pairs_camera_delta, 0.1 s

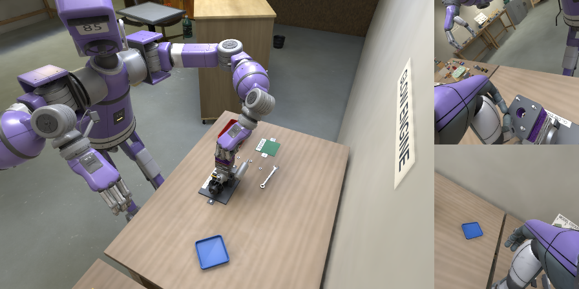R -256 128 654, 0 74 68, 78 42 -46, 69, tips 15 5 125, 21 89 125, 4 89 126, -12 89 122. L 37 45 895, 1 74 67, 84 -37 40, 0, tips 19 -35 107, 18 -56 108, 7 -44 64, -10 -42 57. Base. Camera 796, -1 -74 -68

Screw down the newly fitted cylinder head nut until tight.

R: position x=+0 y=+0 z=+0 grip=+1 thumb thumb_x=+0 thumb_y=+0 thumb_z=+0 index index_x=+0 index_y=+0 index_z=+0 middle middle_x=+0 middle_y=+0 middle_z=+0 ring ring_x=+0 ring_y=-1 ring_z=+0 | L: position x=-1 y=+1 z=+2 rotation rx=+0.1 ry=+7.0 rz=+6.4 grip=-1 thumb thumb_x=+2 thumb_y=-21 thumb_z=-14 index index_x=+5 index_y=+20 index_z=-14 middle middle_x=+0 middle_y=+0 middle_z=+0 ring ring_x=+0 ring_y=+0 ring_z=-1 | base forward=+0 left=+0 turn_left=+0.0
